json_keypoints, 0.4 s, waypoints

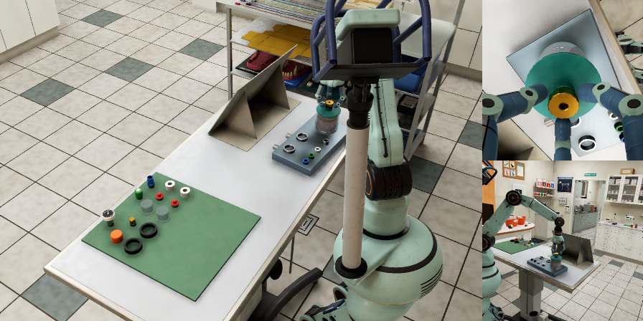R 423 -271 158, -1 0 -100, -69 72 1, 36, tips 0 -26 147, 23 13 147, -22 13 147. Base. Camera -574 1036 1225, 58 -50 -64, -66 -75 0
{"arm": {"points": [423.8, -271.3, 277.6, 442.2, -291.1, 157.4, 403.6, -250.5, 157.8], "thumb": [0.0, -26.1, 146.8], "index": [22.7, 12.9, 147.0], "middle": [-22.3, 13.2, 146.8]}, "base": [0.0, 0.0, 0.000]}

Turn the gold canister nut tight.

{"arm": {"points": [423.8, -270.9, 277.7, 434.5, -282.9, 157.6, 411.3, -258.1, 157.8], "thumb": [0.0, -21.9, 146.9], "index": [19.6, 11.7, 146.4], "middle": [-14.2, 8.4, 146.9]}, "base": [0.0, 0.1, 0.000]}
